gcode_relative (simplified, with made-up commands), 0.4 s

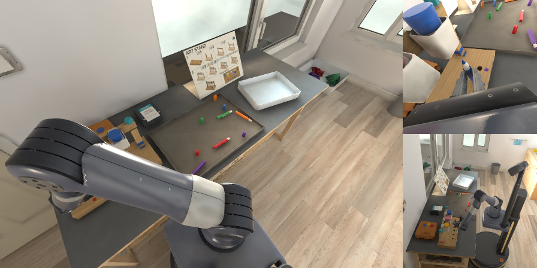R 454 230 126, 50 -65 -57, -79 -61 0, 16. Base. Camera 4 117 784, 51 -31 -80, -52 -86 0

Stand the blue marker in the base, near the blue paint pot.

G91 G1 X1.0 Y-0.2 Z-3.4 A0.6 B0.2 C0.0 S7.4
